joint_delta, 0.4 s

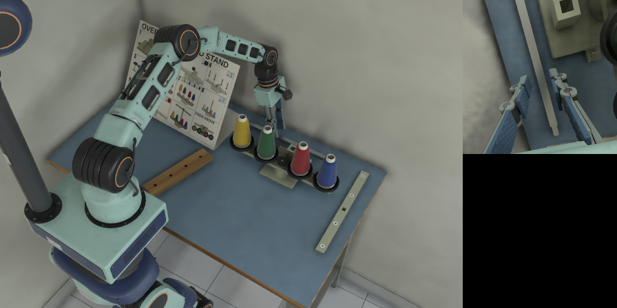R joints -10 69 -27 65 14 50 80, 656 -107 810, -1 -24 -97, -100 -1 1, 32. Torso joints 396. Base. Camera -438 -670 2083, 54 37 -75, 56 -83 -1

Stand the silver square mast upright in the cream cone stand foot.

R505528505488504482503500
